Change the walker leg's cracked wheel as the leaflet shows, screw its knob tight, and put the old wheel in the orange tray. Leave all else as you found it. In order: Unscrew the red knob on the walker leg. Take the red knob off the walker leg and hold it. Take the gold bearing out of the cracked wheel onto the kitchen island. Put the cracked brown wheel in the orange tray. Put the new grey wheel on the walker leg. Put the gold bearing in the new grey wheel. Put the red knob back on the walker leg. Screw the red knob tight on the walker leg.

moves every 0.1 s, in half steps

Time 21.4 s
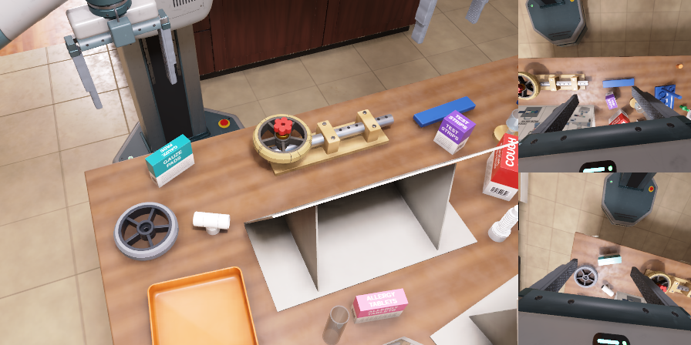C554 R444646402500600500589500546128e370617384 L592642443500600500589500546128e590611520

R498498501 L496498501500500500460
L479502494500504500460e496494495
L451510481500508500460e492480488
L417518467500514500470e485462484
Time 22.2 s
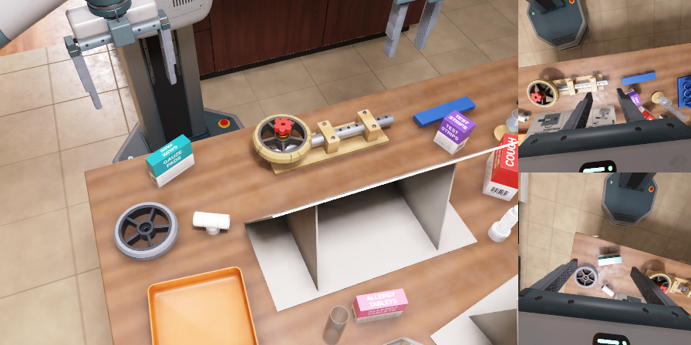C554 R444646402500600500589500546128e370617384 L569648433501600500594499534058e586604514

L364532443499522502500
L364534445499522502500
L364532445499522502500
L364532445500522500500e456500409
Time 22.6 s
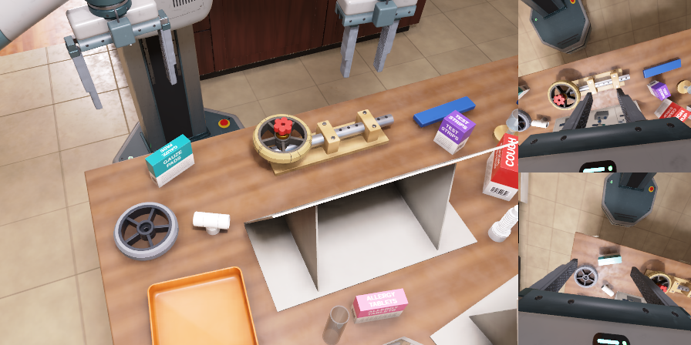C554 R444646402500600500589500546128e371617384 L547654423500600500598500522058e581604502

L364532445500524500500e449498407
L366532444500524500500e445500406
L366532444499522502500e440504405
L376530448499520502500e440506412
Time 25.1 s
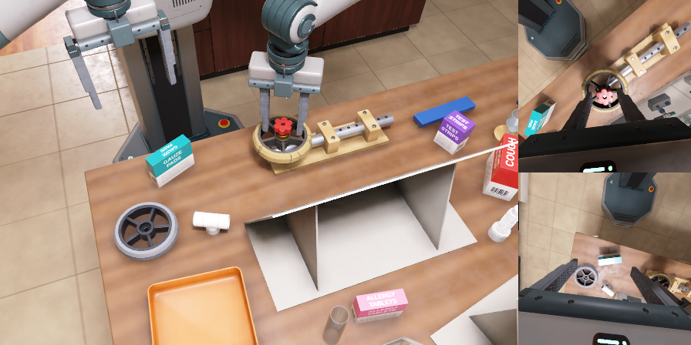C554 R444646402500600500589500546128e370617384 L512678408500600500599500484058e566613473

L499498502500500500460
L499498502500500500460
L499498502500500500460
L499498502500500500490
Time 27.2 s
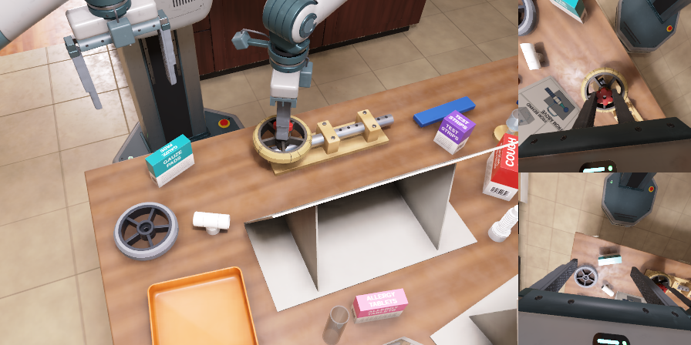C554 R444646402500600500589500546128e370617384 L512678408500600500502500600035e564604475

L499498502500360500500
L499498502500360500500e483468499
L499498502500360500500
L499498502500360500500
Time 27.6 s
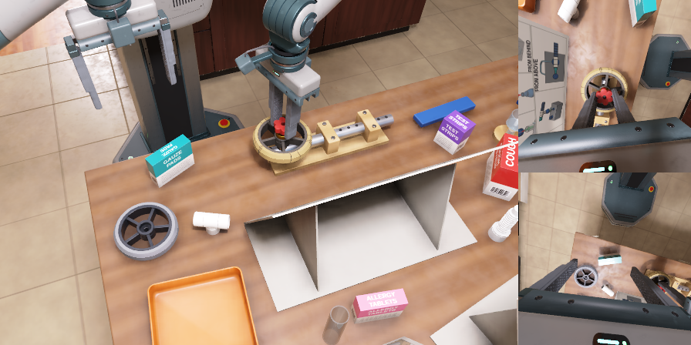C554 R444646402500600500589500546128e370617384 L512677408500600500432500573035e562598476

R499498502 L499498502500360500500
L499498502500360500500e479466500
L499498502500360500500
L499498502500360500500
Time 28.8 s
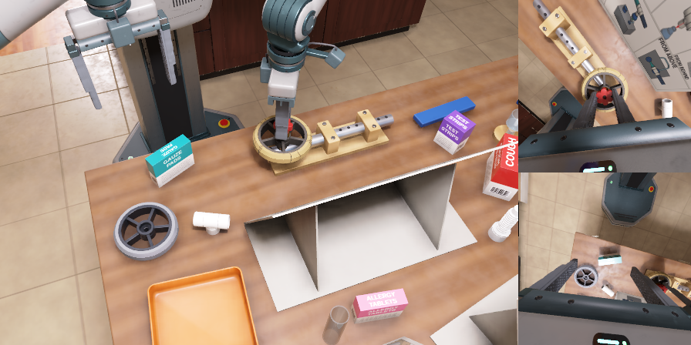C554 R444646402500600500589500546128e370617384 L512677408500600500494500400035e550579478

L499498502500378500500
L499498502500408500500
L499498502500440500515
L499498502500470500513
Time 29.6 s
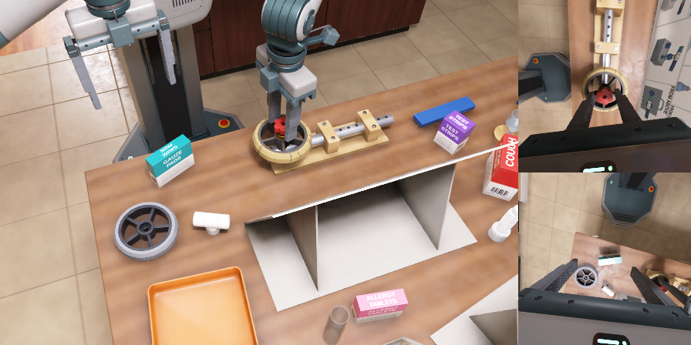C554 R443646402500600500589500546128e370617384 L512677408500600500553500415048e544573478

L501498504500590500500
L501498502500624500500
L502500501500638500500
L501500502500644500500
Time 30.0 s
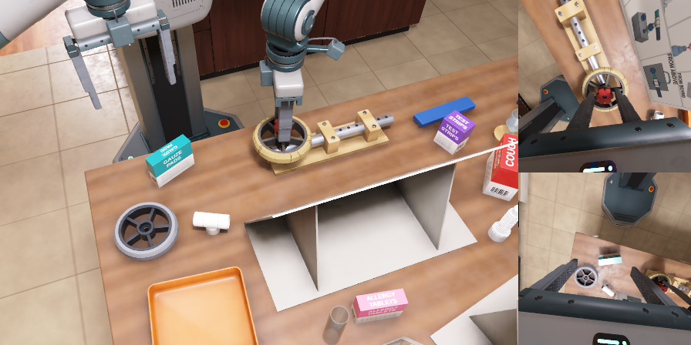C554 R444646402500600500589500546128e370617384 L512677408500600500499500400048e549579478

L501498502500646500500e538550493
L501498502500646500500
L501498502500646500500
L501498502500646500500
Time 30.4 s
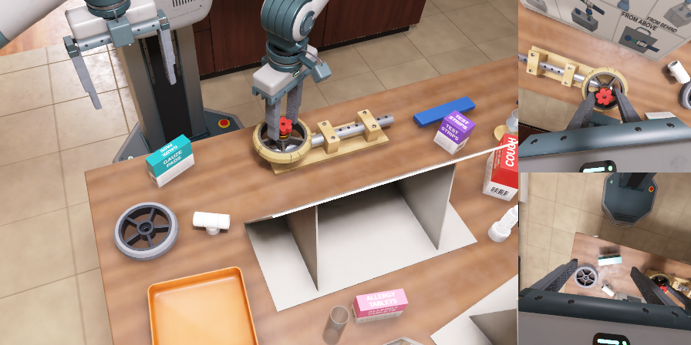C554 R444646402500600500589500546128e370617384 L512677408501600500434501425048e555586477

L501500502500646500500e525546494
L501500502501646502500
L501498502500646500500
L501498504500646500500e519540494
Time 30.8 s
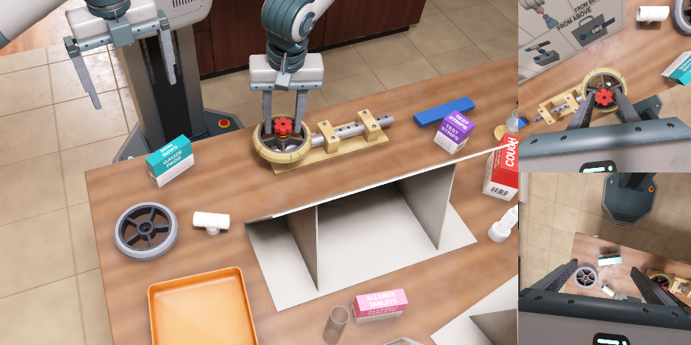C554 R444646402500600500589500546128e370617384 L512677408500600500400500496048e559593477

L501498504500646500500
L499498502500648500500
L499500502500648500500
L499500502500646500500e512538492
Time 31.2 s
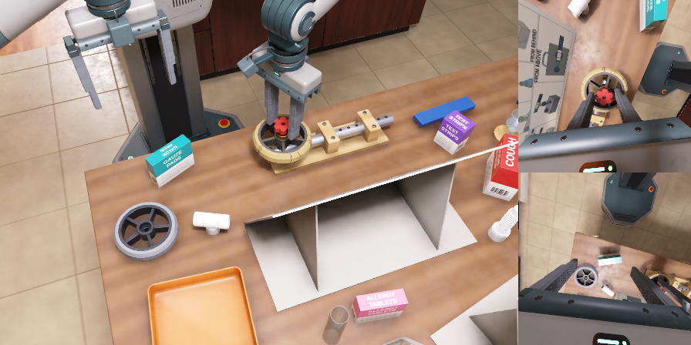C554 R444646402500600500589500546128e370617384 L512677408500600500436501577048e562599476

L501500504500646500500
L501498502500646500500
L501498502500646500500e508534491
L499498502500646500500
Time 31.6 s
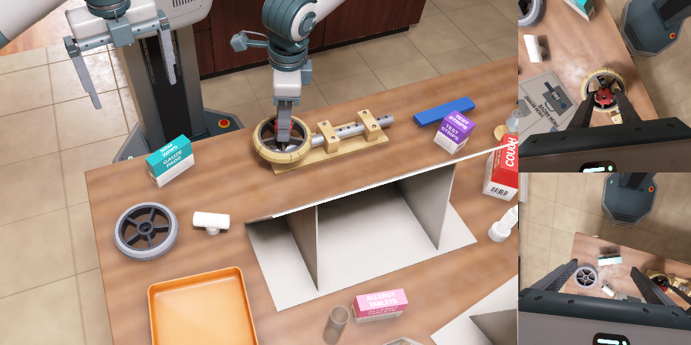C554 R444646402500600500589500546128e370617384 L512677408500600499512501599048e564605475

L501500502500646500500
L499498502500648500500e503530491
L501500504500648500500
L501498502500648500500
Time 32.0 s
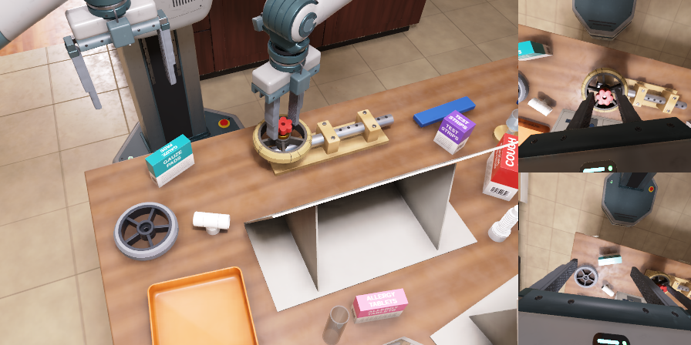C554 R444646402500600500589500546128e370617384 L512677408499600500581501559048e566609475

L501498502500640500500e499524490
L499498502500600500500
L499498502499558498500
hold
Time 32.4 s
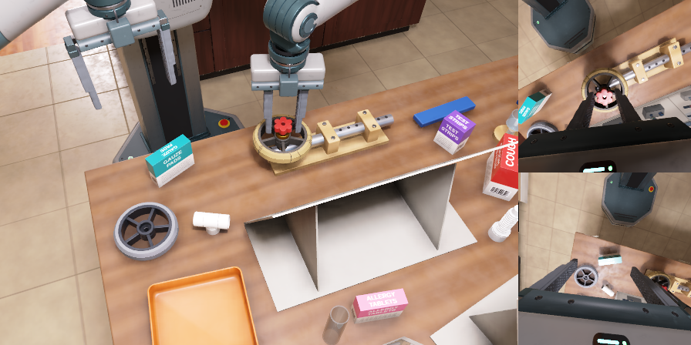C554 R444646402500600500589500546128e370617384 L512677408499600500600501504048e566612474

L501498502500508500460
L501498502500502500460
L501498502500500500464
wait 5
L499498504
hold
hold
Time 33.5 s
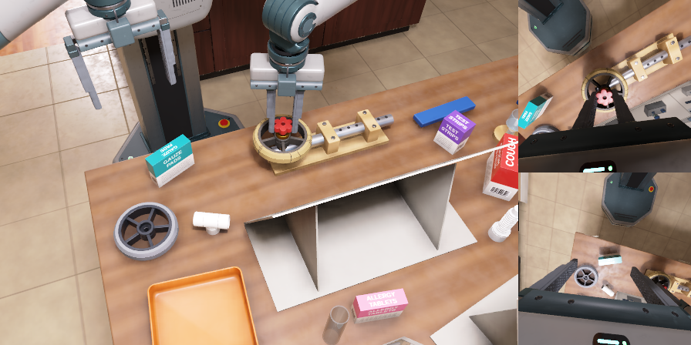C554 R444646402500600500589500546128e370617384 L512677408500600500600500498035e566612474

hold
L499496504500454500500
L499496504500408500500
L501496504500372500500
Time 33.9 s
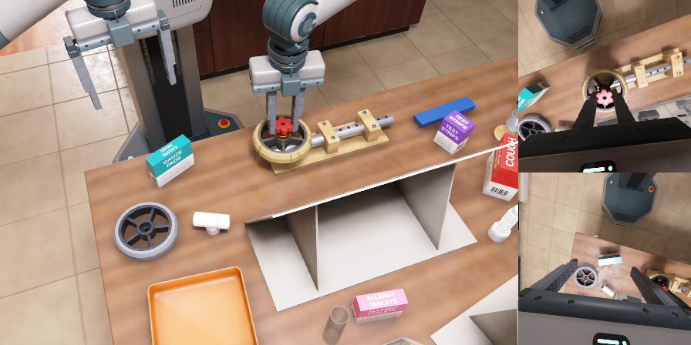C554 R444646402500600500589500546128e370617384 L512677408500600500599500517035e566612474

L501496504500360500500e492476500
L501496504500354500500
L501496504500352500500
L501496504500352500500e490470503
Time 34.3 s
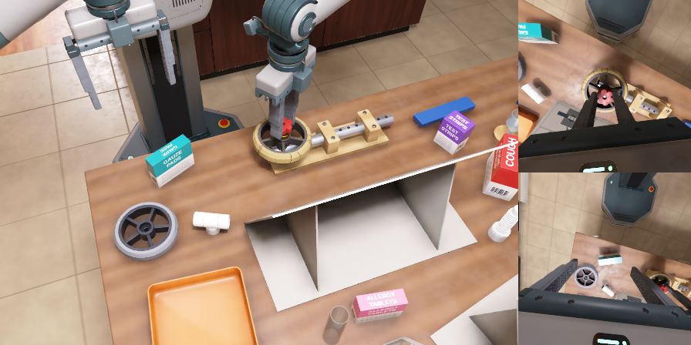C554 R443646402500600500589500546128e370617384 L512677408500600500549500587035e565608475

L501496504500352500500
L501496504500352500500
L502496506500352500500
L502496506500352500500e486466502
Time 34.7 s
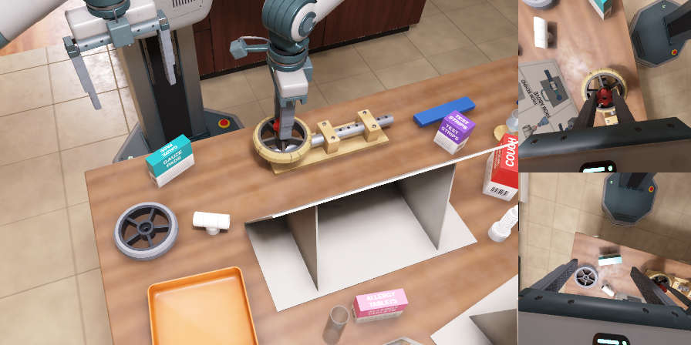C554 R443646402500600500589500546128e370617384 L512677408500600500471500596035e564603476

L502496506500352500500
L502496506500352500500
L502496506500350500500
L502496506500350500500e480462502
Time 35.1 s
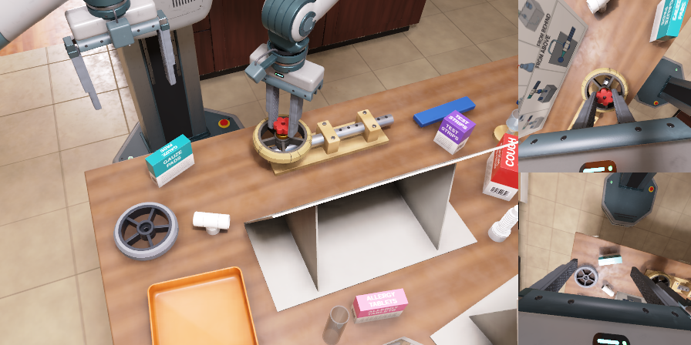C554 R443646402500600500589500546128e370617384 L512677408500600500410500544035e562597476

L502496506500350500500
L500496506500352500500
L500496506500352500500
L500496506500352500500e473460502
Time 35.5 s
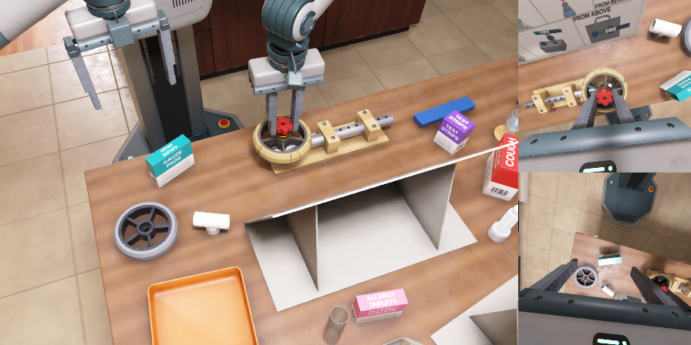C554 R444646402500600500589500546128e370617384 L512677408500600500406500465035e558591477

L500496506500352500500
L500496506500352500500
L500496506500352500500e465456500
L500496506500352500500
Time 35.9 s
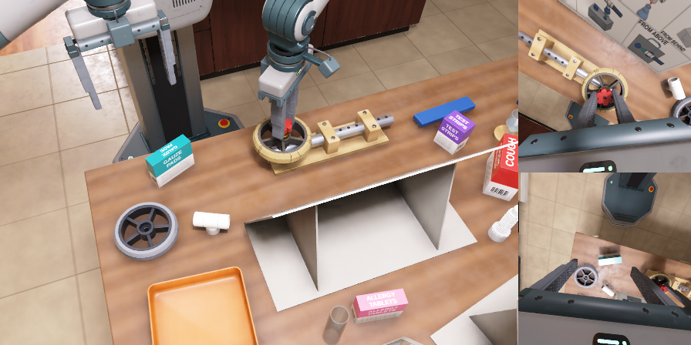C554 R444646402500600500589500546128e370617384 L512677408500600500452500412035e554584478

L500496506500352500500
L500496506500358500500
L500496506500370500500
L499496504500402500500
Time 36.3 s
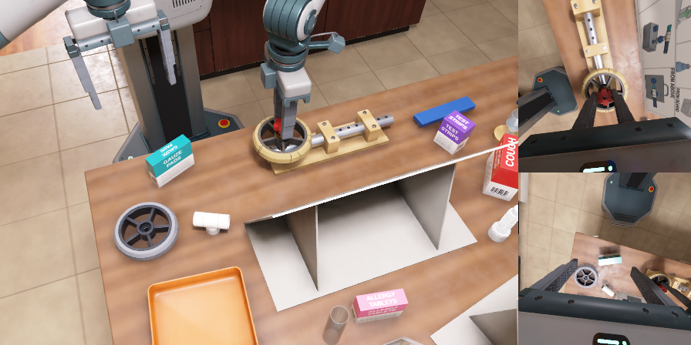C554 R443646402500600500589500546128e370617384 L512677408500600500535500406035e548577479

L499496504500436500514
L499496504500466500513
hold
hold
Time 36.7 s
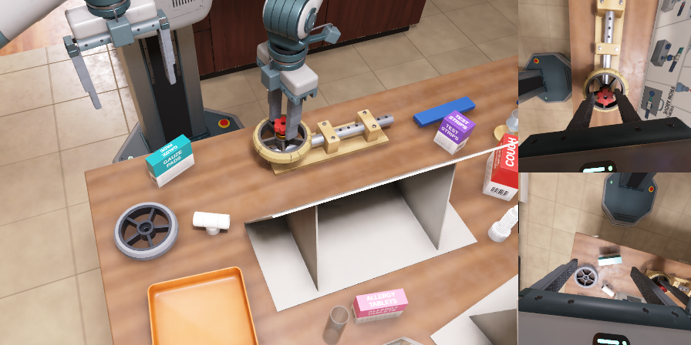C554 R443646402500600500589500546128e370617384 L512677408500600500553500415048e545574479

L501498502500506500500
L501498502500544500500
L501498502500588500500
L501500504500624500500e538542493
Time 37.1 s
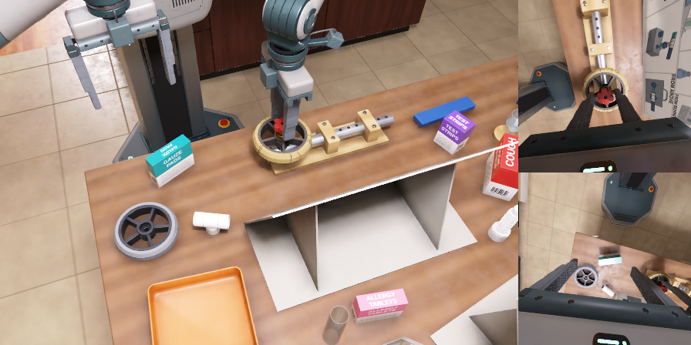C554 R443646402500600500589500546128e370617384 L512677408500600501528500404048e547576479

L501500502500640500500
L501500504500646500500
L499498502500646500500
L501498502498646501500
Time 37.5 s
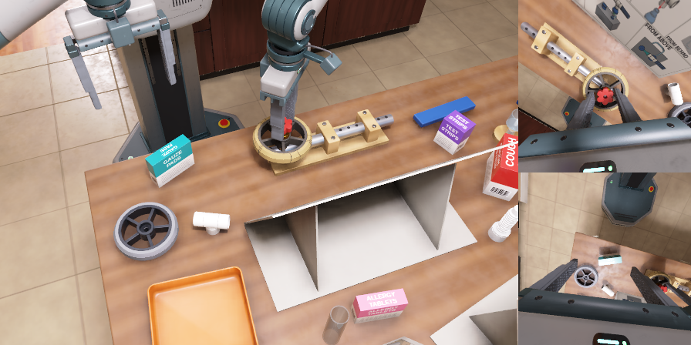C554 R444646402500600500589500546128e370617384 L512677408500600501451501413048e553583478

L501498502498646501500e530548495
L501498502500648500500
L501498502500648500500
L499498502500648500500
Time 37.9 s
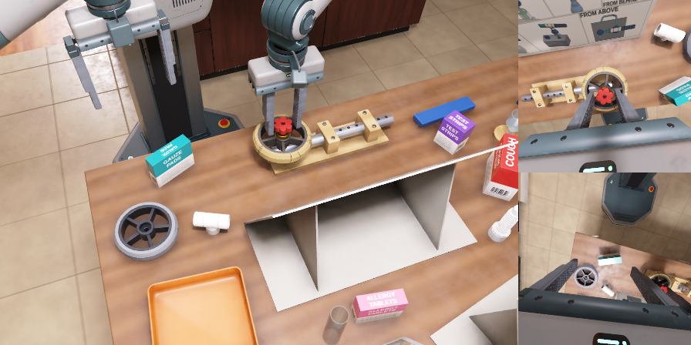C554 R444646402500600500589500546128e370617384 L512677408501600500403501476048e558590477

L501498502500646500500e520544492
L501500502500646500500
L501500502500648500500
L499500502500648500500e514538492
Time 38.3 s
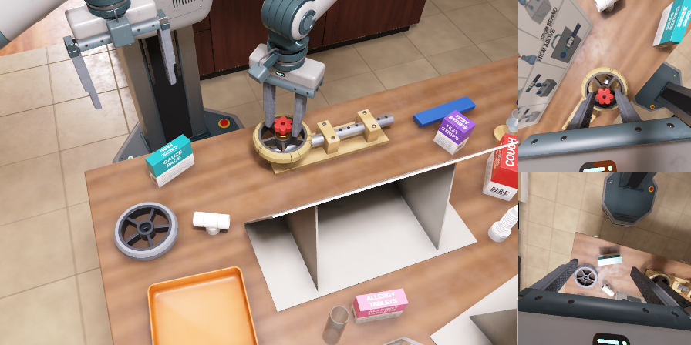C554 R444646402500600500589500546128e370617384 L512677408500600500416501555048e561597477

L499498504500648500500
L501498502500646500500
L499498502500646500500
L501498502500648500500e508534491
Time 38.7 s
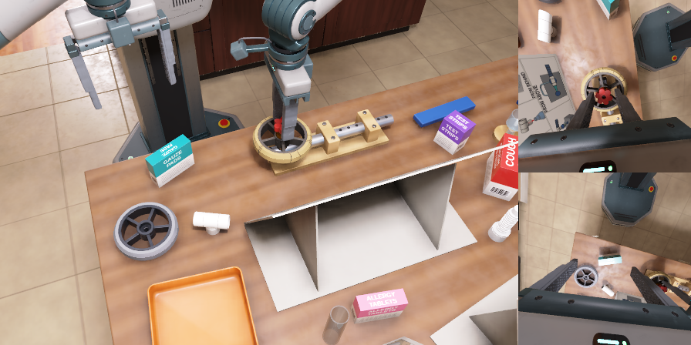C554 R444646402500600500589500546128e370617384 L512677408500600499482501598048e564602476

L499500502500648500500
L499498502500648500500
L499500502500648500500
L501498502500648500500e504528493
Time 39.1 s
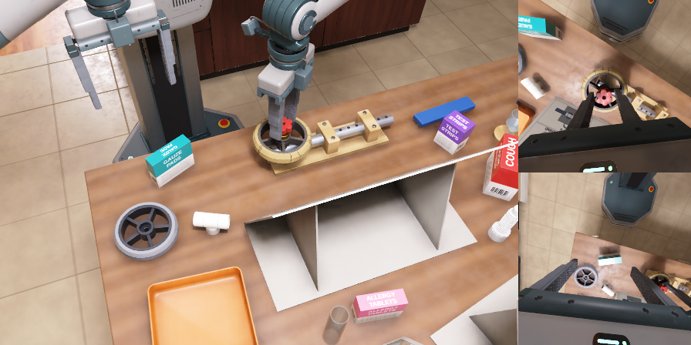C554 R444646402500600500589500546128e370617384 L512677408499600500560501580048e565608475

L501500502500646500500
L501498502500646500500
L501498504500640500500
L501498504500602500500
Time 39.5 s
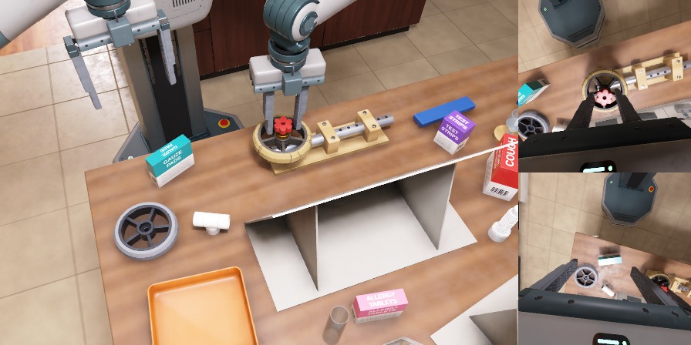C554 R444646402500600500589500546128e370617384 L512677408499600500599501513048e566612474

L501498502499558498500
hold
L499498502499508498460
L499498502500502500460
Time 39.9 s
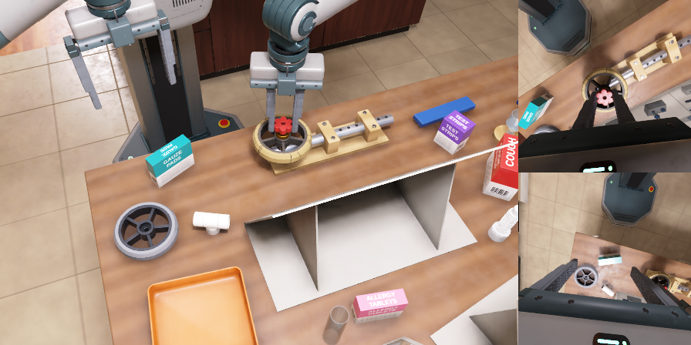C554 R443646402500600500589500546128e370617384 L512677408500600500600500496036e566613474

L501498504500500500464
hold
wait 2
L499498502500454500500e496490499
L499498502500410500500
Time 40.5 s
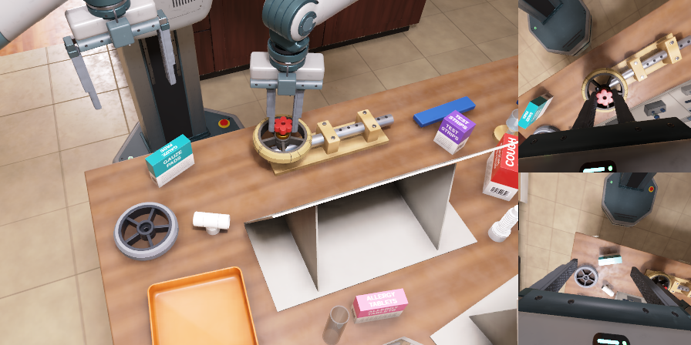C554 R443646402500600500589500546128e370617384 L512677408500600500600500501035e566613474

L501498502500374500500
L501498502500360500500e495476504
L501498504500354500500
L501498504500352500500
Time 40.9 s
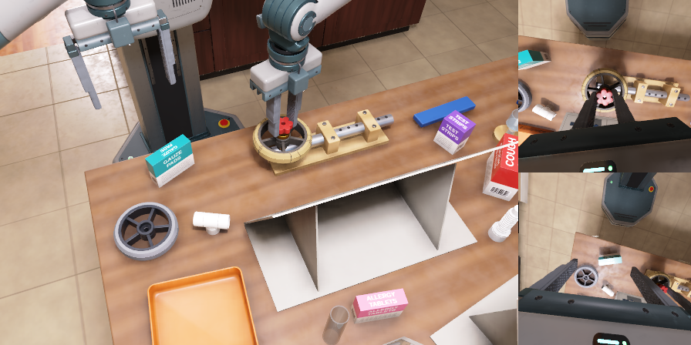C554 R443646402500600500589500546128e370617384 L512677408500600500574500567035e565609475

L501498504500352500500e493472504
L501498504500352500500
L501498504500352500500
L502498506500354500500e489470503
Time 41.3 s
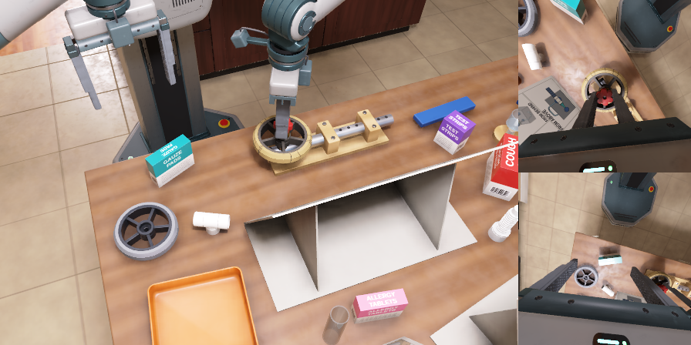C554 R443646402500600500589500546128e370617384 L512677408500600500501500600035e564604475

L502498506500354500500
L502498506500352500500
L502498506500352500500
L502498506500352500500e484466501
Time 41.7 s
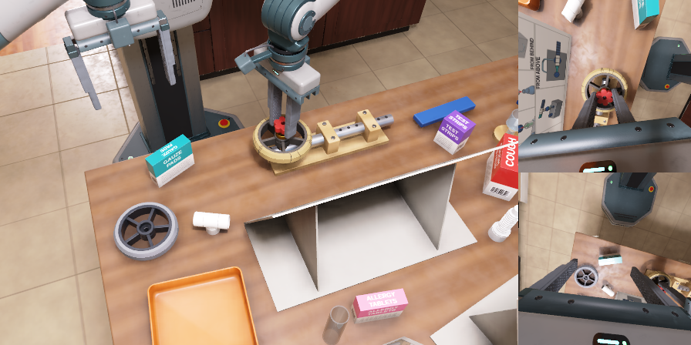C554 R443646402500600500589500546128e370617384 L512677408500600499428500570035e562599476

L502498508500352500500
L502498508500352500500
L500498508500352500500e478462503
L500498508500354500500e475460501
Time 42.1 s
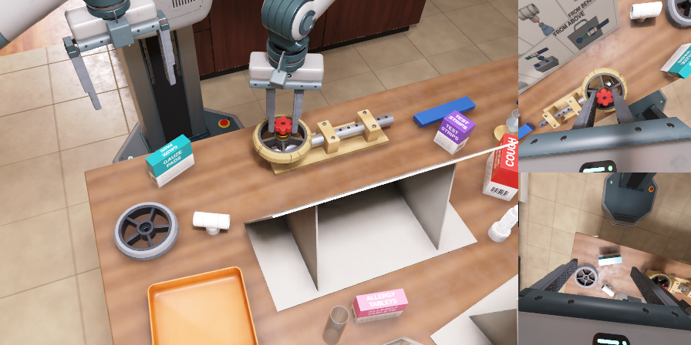C554 R443646402500600500589500546128e370617384 L512677408501600499400500495035e560593477

L500498508501354502500e473460502
L500498508501354502500
L500498508500352500500
L498498507500352500500
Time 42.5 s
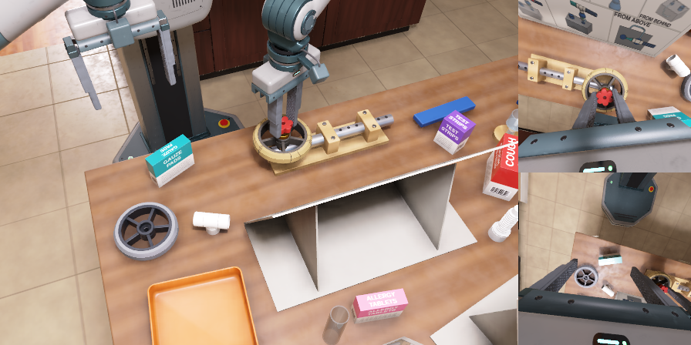C554 R443646402500600500589500546128e370617384 L512677408501600500435500424035e555586478

L498498507500352500500
L498498507500354500500e462456499
L498498507500360500500
L498498507500372500500
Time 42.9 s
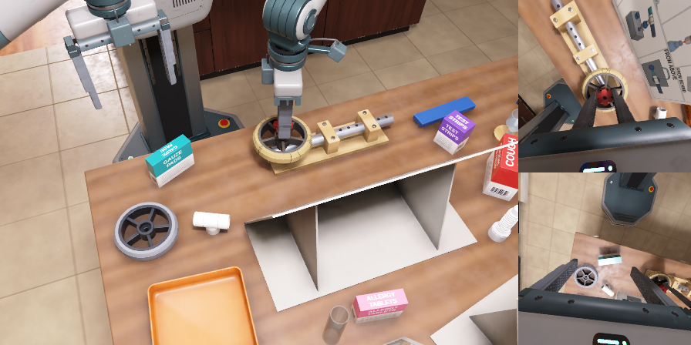C554 R444646402500600500589500546128e370617384 L512677408500600500510500400035e550579478

L497498505500402500500
L499498504500436500514
L499498504500468500513
L499498504500486500500
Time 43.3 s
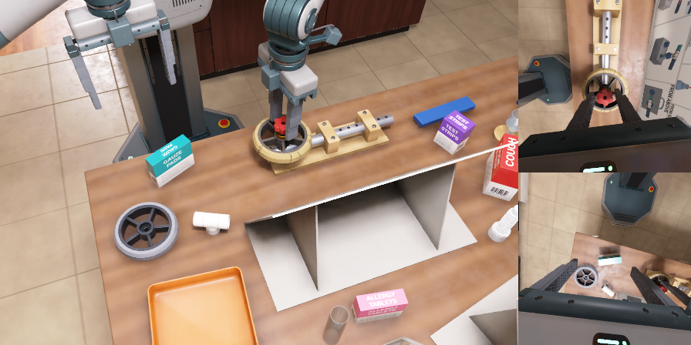C554 R443646402500600500589500546128e370617384 L512677408500600500552500414048e546574479

hold
L499498502500506500500
L499498502500546500500
L499498502500590500500
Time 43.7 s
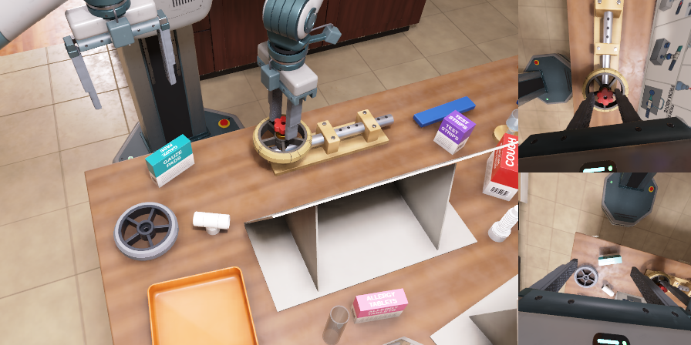C554 R443646402500600500589500546128e370617384 L512676408500600501548500412048e546575479

L501500502500624500500
L502500501500640500500
L502500501498646501500e538550495
L501498502498648501500
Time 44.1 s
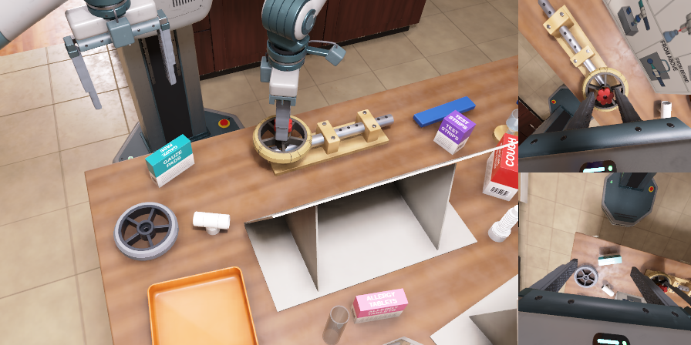C554 R444646402500600500589500546128e370617384 L512677408500600500478501402048e552582478

L499498502500648500500
L499498502500648500500
L501498502500648500500
L501498502500648500500e525546493
